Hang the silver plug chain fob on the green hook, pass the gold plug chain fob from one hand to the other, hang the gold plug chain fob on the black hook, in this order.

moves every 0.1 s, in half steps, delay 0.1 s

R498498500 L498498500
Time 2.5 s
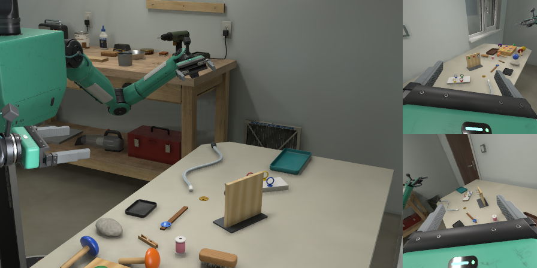C519 R433599509582508557556515418110e310636507 L501601699526508404407528477110e413649774

L498500500
L504506494504500494500
L511516483509500487500
L520526470514502481500e522508478
L527536458520502472500e531514467
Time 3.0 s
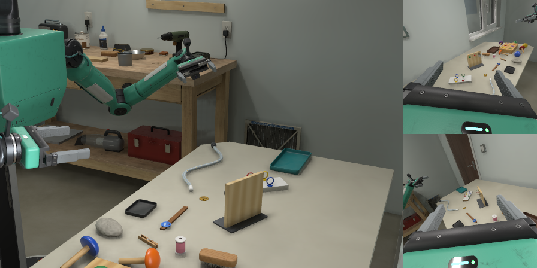C519 R433599509582508557556515418110e310636507 L503603697527510404408533478110e414649773

L534546443525504464500e537514461
L536552429530506455500e542512454
L539556415538510447500e552508446
L542562398543514442500e559506435
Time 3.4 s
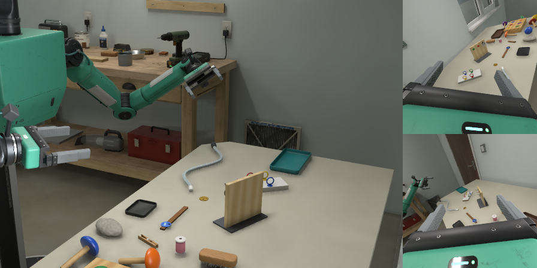C519 R433599509582508557556515418110e310636507 L510613685527520406420559490110e422652765

L542566380545518440500e564504425
L537568365547522438500e565502416
L530570349549526438500e565498406
L519566342547528440500e562494401
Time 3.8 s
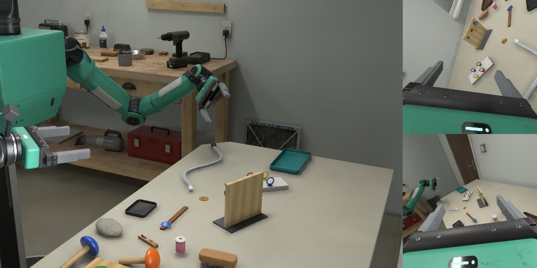C519 R433599509582508557556515418110e310636507 L519627659527538412454586524110e435653749

R496498502 L507562335547530442500e558490395
L494556330547534440500
L487544335547536440500
L479532345545536438500
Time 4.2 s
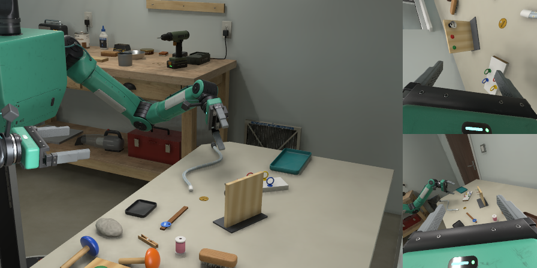C519 R433599509582508557556515418110e310636507 L521641624528556422503581559110e447651727

L477520359543536438500
L474512374541536440500
L475504394538532445500
L477498410532528449500
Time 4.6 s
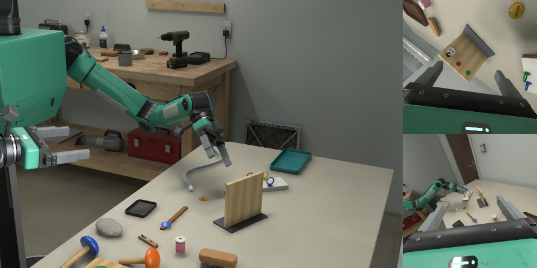C519 R433600508582508557556515418110e310636507 L517647593536565433552545573110e456644706

L478494426526524456500
L481492443521520464500e513470457
L487492463516514473500
L492492479511508483500
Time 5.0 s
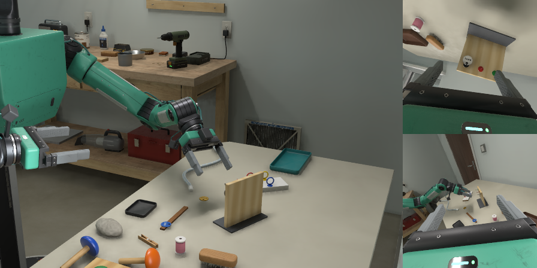C519 R433600508582508557556515418110e310636507 L513647576546565440574509566110e459637694

hold
hold
hold
hold
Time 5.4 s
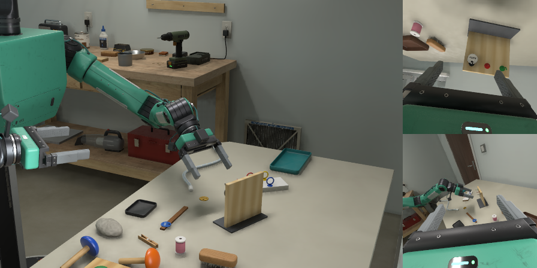C519 R433600508581508557556515418110e310636507 L512646572549565441577500564110e460635691

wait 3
L498496504
hold
L498498504
L498498504
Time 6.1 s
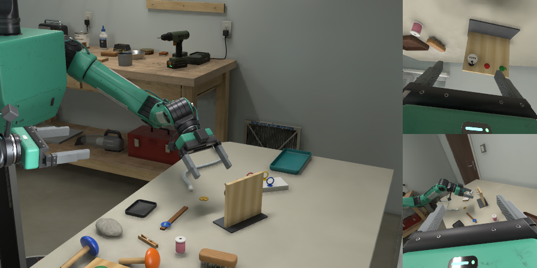C519 R433599509581508557556515418110e310636507 L512646573549565441577500564110e460635691

hold
L502502500498500498460
L511512493494500495460
L517524487491500493460
L521526484491500491500
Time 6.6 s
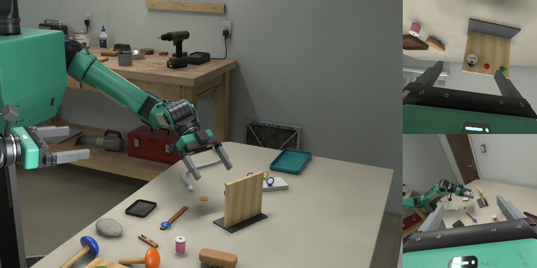C519 R433599509581508557556515418110e310636507 L513647572550563440577500564110e459636691

L521526484489500491500
L519524484489500491460
L517522487491500493460
L515518487496500496475
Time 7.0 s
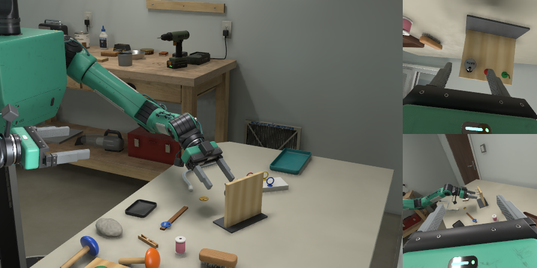C519 R433600509582508557556515418110e310636507 L518653568553555436577500564067e456640689

L515514487
L513510485
L509508489
L504502496
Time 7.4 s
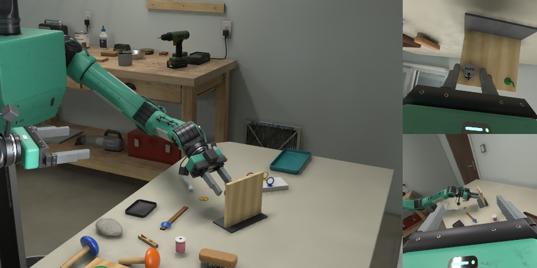C519 R433600509582508557556515418110e310636507 L521657564554553435577500564042e455640685

hold
hold
L498498502498500500480
hold
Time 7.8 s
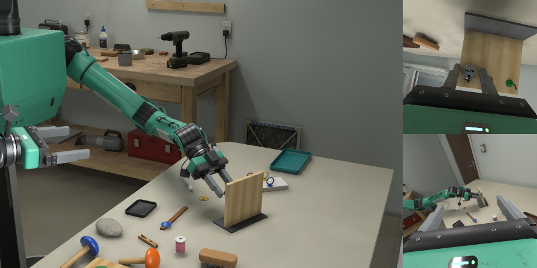C519 R433599509581508557556515418110e310636507 L522658563554553435577500564042e455640684

hold
hold
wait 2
L496496506509500507500
L495496506517500513500
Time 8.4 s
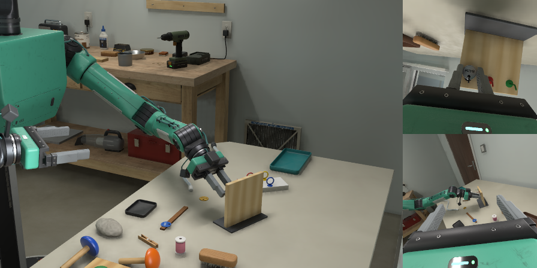C519 R433599509581508557556515418110e310636507 L522658563554553435577500564029e455640684

L493494507521500516500
L493494507522500518500
L495494508524500520500
L495496508526500522500
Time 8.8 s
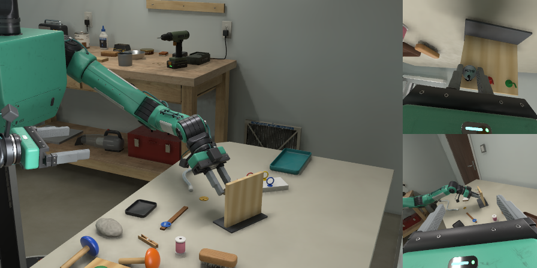C519 R433600508581508557556515418110e310636507 L521657565546569445577500564029e458633681

L493494509526500522500
L493492511526500522500
L491490511522500518500
L491486511515500513500
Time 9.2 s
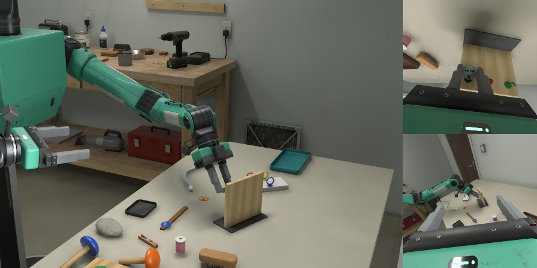C519 R433600508582508557556515418110e310636507 L520656566534585459577500564029e460624672

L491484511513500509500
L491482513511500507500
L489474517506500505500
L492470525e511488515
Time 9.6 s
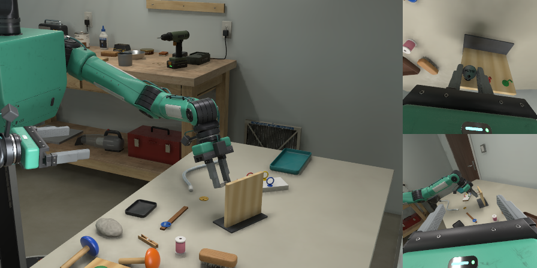C519 R433599509581508557556515418110e310636507 L518653568528590467577500564029e460619668

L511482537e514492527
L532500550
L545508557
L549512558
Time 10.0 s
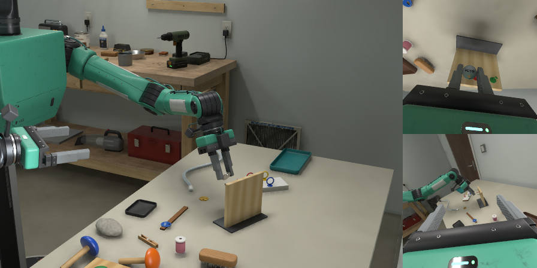C519 R433599509581508557556515418110e310636507 L522651577527591468577500564029e463618674

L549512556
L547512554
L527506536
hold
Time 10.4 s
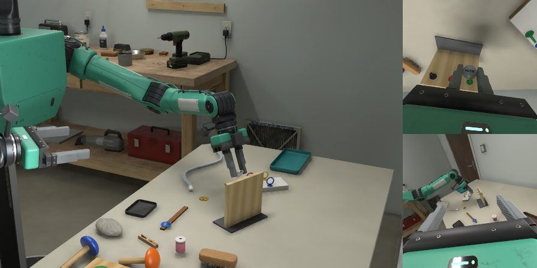C519 R433599509581508557556515418110e310636507 L532654588527591468577500564029e465619681

hold
hold
L509494489
L520492478
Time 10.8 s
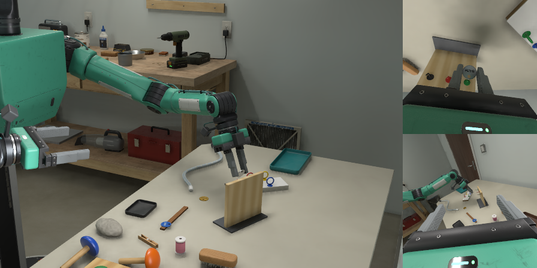C519 R433600508581508557556515418110e310636507 L533654588527591468577500564029e465619682

L518494478500498498500
L511502485
L505506494496498496500
L504506498494500495500
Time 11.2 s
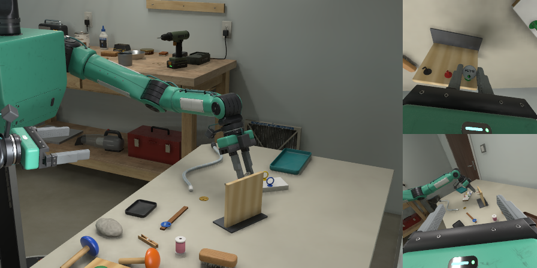C519 R433600508581508557556515419110e310636507 L537654583528590468576499565029e465615675

L504506498492500495500
L504504496492500495500
L504506498494500495500
L504506498491500493500
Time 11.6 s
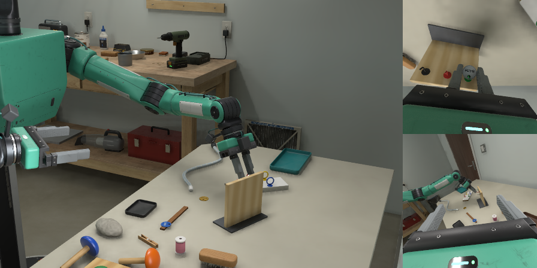C519 R433599509581508557556515418110e310636507 L538656582532587463576500565029e464617676

L504504498485500485500
L504502498476500480500
L504502498472500478500
L504500498470500476500
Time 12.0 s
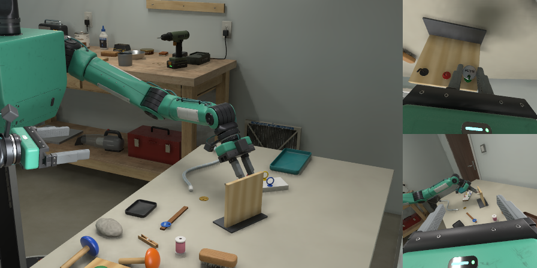C519 R433600508581508557556515419110e310636507 L539657581541578452576500565029e463624682

L504498496472500476500e487540537
L504498496474500478500
L502498500483500485500
hold
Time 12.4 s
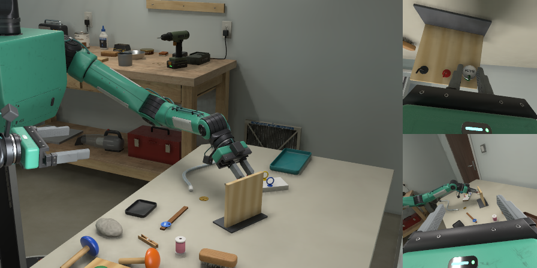C519 R433599509581508557556515418110e310636507 L540658580552560439576500565029e461633690

hold
L498498502
R503500508498500500495 L498498502500500500513
R523518534495504508500
R547540564493508515490 L496496504
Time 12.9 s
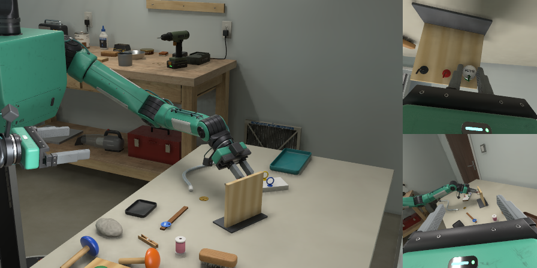C519 R433600509581508557556515418109e310636507 L540657580553558438576500565034e460635691

R558548578491512517500 L486484519
R559550580489512519494 L475470534
R556548578489510519500 L467462541500500502500
R556548578489510519495e551488486 L463460543500502504500
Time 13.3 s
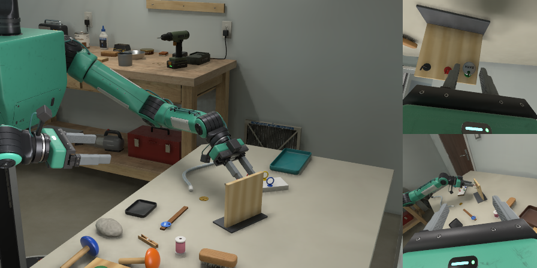C519 R445610523583522551548517414093e312631504 L537655583553558438576500565042e460636696

R556550576489512519500e564504495 L458462548495510514500
R558550576489512519494 L450460554492516525500
R558548578491512519500 L445458561490520529500
R556548578491512519495 L443456563490520529500
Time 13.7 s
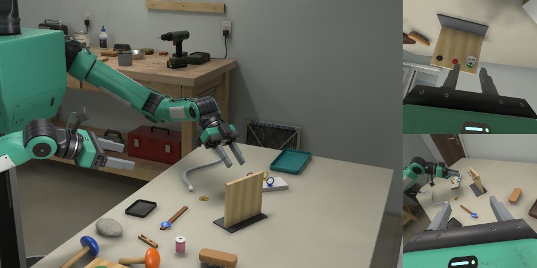C519 R458621540583538542539516409082e325630502 L528646593543561434579509560042e461636709

R556550578489510517500 L441456561490520531500
R556548578489510517494 L441456561490520531500
R556548576489512519500 L443456561490520531500
R556550578490512521494 L443454563490522531500
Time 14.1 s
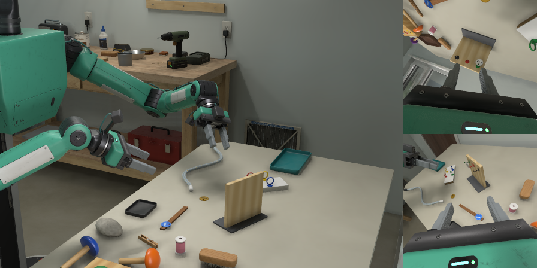C519 R470633556579551533530514406071e345638508 L516638606520563425582531548042e460634722

R554548576491512519500 L443454563490522529500
R554548576491510519495 L441452563490520529500
R552548574489510519500 L441452563490520531500e493490543
R554548576489510519494 L441452563490520531500e491492539
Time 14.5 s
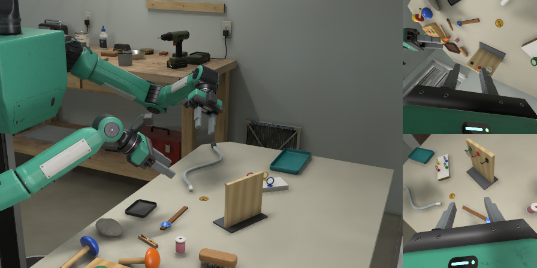C519 R483644572573565522520511403060e367644520 L504628619495560420579551533042e458633733

R554550576489512519500 L441452563490520531500
R552550574489512519495 L445454559490520529500
R552548574491510519500 L465470537493514519500
R550548570491510517497 L487488511
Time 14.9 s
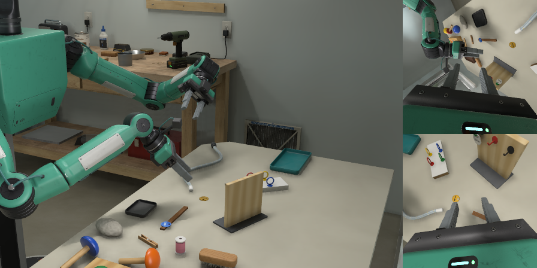C519 R495655589564576511511505401049e386645536 L492618633472551418570569519042e455633742

R543552559493508515500 L496496498
R532556548495506510500
R521560532e524494528
R512560519e511494509
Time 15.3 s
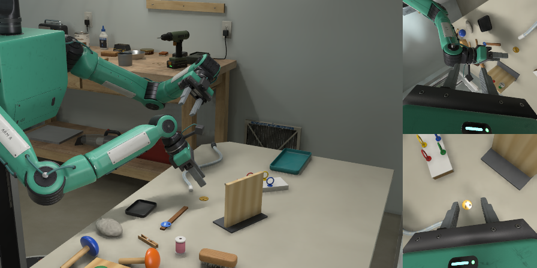C519 R505667602555583503504500400046e399644551 L491617634468549419568572516042e455633743

R504538504
hold
hold
hold
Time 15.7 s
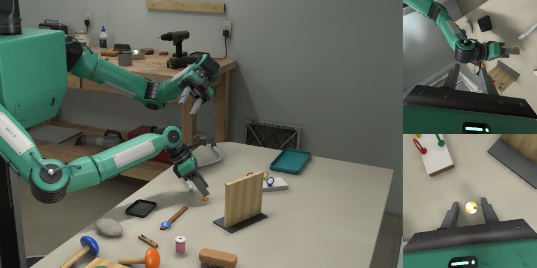C519 R507675605555583502504500400046e400643552 L491617634468549419568572516042e455633743

hold
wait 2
R496496496 L496498494
hold
hold
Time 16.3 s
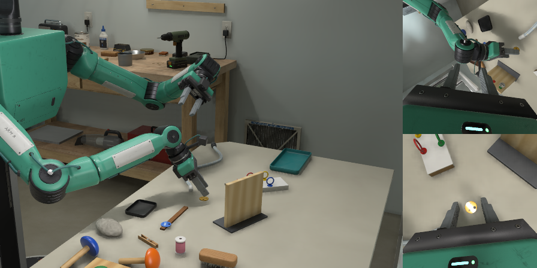C519 R507675605555583502504500400046e400643552 L491617634468549419568572516042e455633742

hold
R500510502500500500495
R502522504500500500494
R500524502
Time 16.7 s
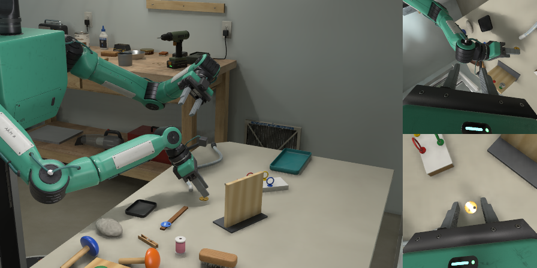C519 R507677605555583502504500400040e400644552 L490617634468549419568572516042e455633742

R498516500
R498512500
R498508500
hold
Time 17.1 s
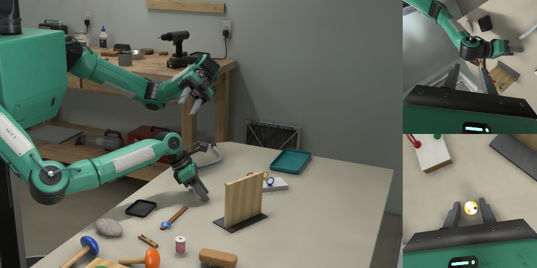C519 R507681605555583502504500400040e399645553 L490617634468549419568572516042e455633742

hold
R498502498498500500482
hold
hold
hold
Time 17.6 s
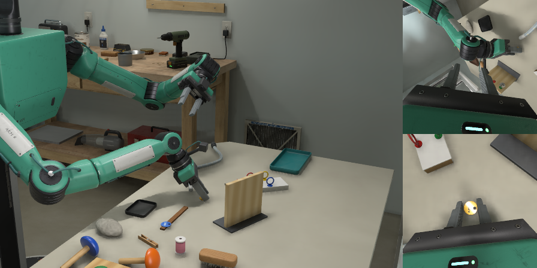C519 R507681606555583502504500400028e399645554 L490617634468549419568572516042e455633742

hold
R498502498500500500493
R498502498500500500504
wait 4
R498474498502496498500 L495498492498502504503
R498448498504492494500 L493498485497504508500
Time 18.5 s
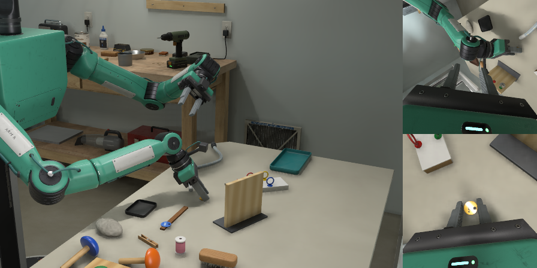C519 R507681605556583503504500400029e399645554 L490617634468549419568572516042e455633742

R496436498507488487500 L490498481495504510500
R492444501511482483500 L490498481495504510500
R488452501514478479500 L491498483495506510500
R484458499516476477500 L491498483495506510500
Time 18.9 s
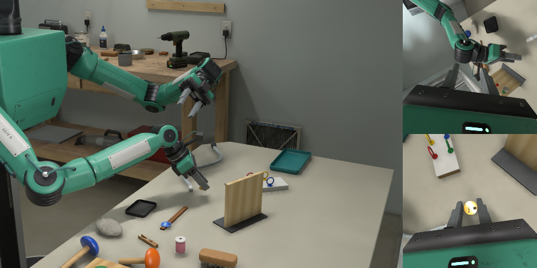C519 R507670605561578512513504401029e397644548 L489617630462543418563577512045e456635738

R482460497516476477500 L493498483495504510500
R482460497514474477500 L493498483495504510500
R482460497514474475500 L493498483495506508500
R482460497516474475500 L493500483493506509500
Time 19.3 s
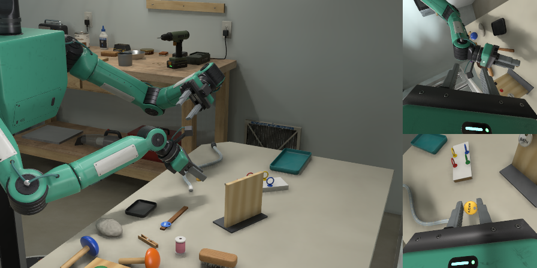C519 R504661605570564532532511406029e388645539 L488617627456537418557582506045e456637734

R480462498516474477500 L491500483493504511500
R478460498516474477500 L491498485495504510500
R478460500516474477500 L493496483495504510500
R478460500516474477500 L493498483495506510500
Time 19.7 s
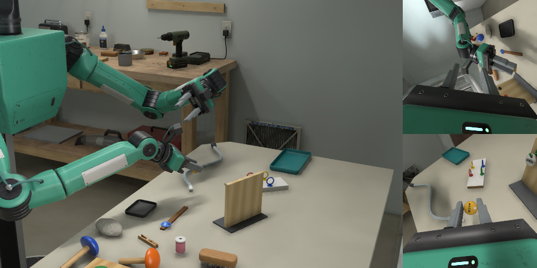C519 R500653605572547552552514416029e381645531 L487617623450529418551586500045e456639730

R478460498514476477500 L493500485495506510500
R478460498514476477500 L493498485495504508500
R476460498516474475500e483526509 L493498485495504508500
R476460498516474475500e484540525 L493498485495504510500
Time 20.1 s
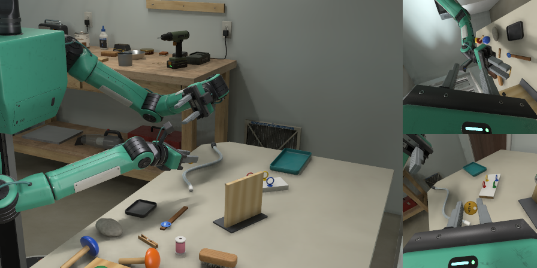C519 R495645604567528569568513428029e376644526 L486617620445522419544590495045e455641725

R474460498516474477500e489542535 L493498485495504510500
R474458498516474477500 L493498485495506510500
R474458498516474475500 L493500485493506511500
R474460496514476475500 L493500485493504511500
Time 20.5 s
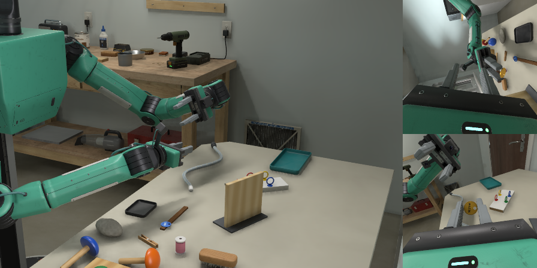C519 R490636603556507583582507444029e373652531 L485617616441515421536593490045e455643720

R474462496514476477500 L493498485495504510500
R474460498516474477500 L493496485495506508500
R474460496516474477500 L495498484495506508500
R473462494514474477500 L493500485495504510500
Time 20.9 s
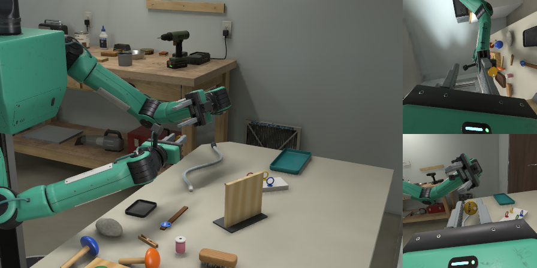C519 R485627602539489591592496460029e374656538 L484617613437506423529595484045e454645716

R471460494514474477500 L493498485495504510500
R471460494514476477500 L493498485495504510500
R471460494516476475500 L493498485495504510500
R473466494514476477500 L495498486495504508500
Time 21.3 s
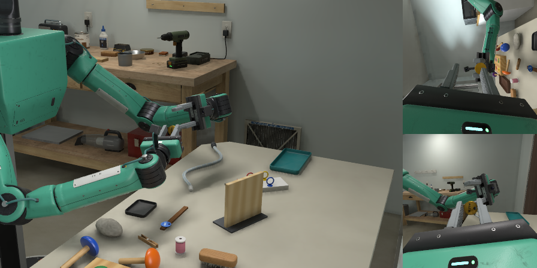C519 R480619601518473595596483477029e379657543 L483617609434498425520596480045e453646711

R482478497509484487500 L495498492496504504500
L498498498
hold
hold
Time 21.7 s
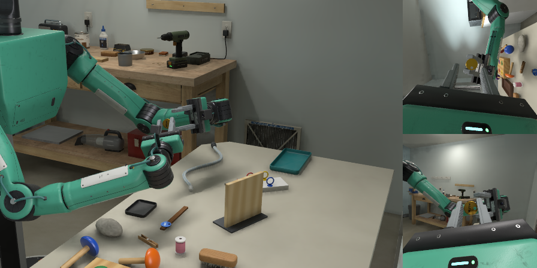C519 R476615600505465594596474486029e383656546 L482618607432493427516596477045e453647708

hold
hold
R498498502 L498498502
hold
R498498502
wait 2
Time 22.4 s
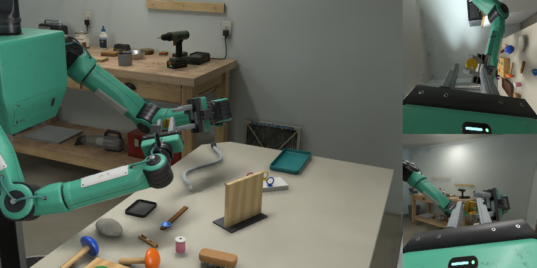C519 R476615600505465594596475486029e383656546 L482617607432494427516596477045e453647708

L487500487500500500497
L478502474e499502488
L473502468
L478500474
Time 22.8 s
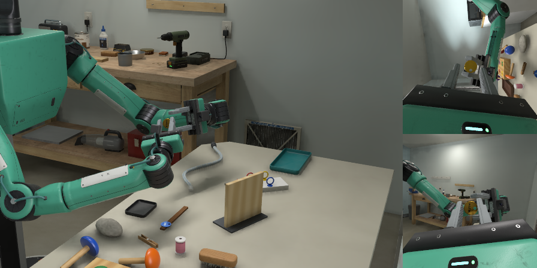C519 R476615600505465594596475486029e383656546 L479618604432494427516596477042e453647707

L480500478
L483498483
L487496491
hold
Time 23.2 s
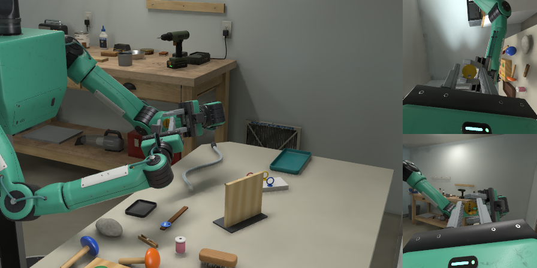C519 R476615600505465594596475486029e383656546 L476618599432494427516596477042e452649704

R498498502
L498500502500500500480
hold
L498498500
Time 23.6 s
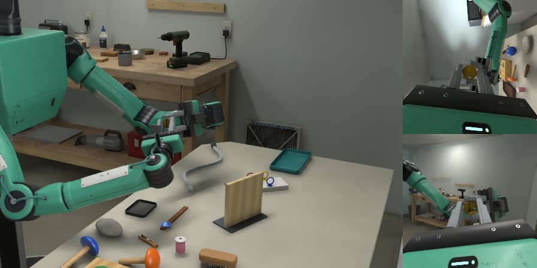C519 R476615600505465594596475486029e383656546 L476618599432494427516596477029e452649704

hold
hold
L498498500500500500493
L498498500500500500504
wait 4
R498498500500500498515
hold
hold
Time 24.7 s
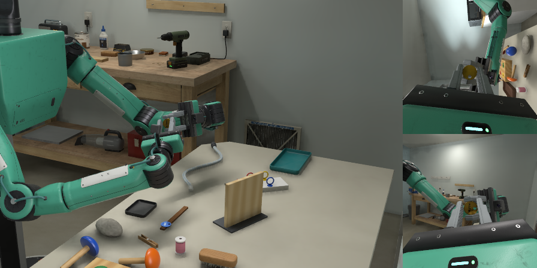C519 R476615600505465594596474486034e383656546 L476618599432494427516596477029e452649704

hold
R495498488 L502500506502498498500
R491500463 L509502511504496494500
R490502449498502504500 L517508507509494487500
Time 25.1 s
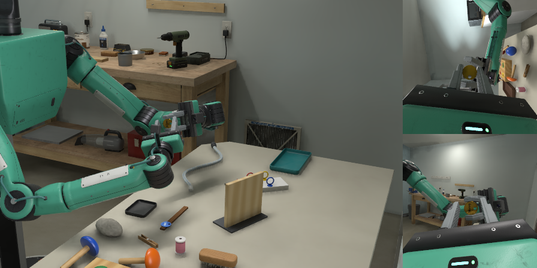C519 R476615599504465594595474486044e383656546 L476618599433494426516596478029e452649705

R490502451495508508500 L521518490516492479500
R489502459491514513500 L526526478522490474500
R487502469488520519500 L526530472524490472500
R486504475486524523500 L526530472524490472500
